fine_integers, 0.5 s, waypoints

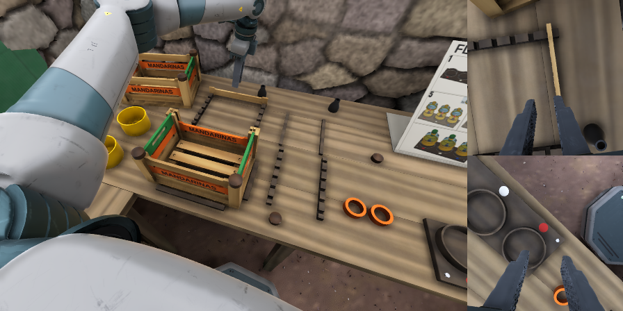R 385 -441 217, 0 0 -100, -65 76 0, 46. L 758 293 107, -3 13 -99, 99 10 -2, 26. Base. Head 24 53. Camera 123 28 560, 54 24 -80, 40 -92 0
38539,-44050,21719,-10804,29484,31,4565,75804,29349,10689,-20327,-22448,-1214,2576,0,0,0,4122,9319

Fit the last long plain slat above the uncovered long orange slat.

38492,-44038,21733,-10806,29492,23,4565,78095,29580,7770,-20405,-22434,-1468,2576,5,0,2,4118,9318
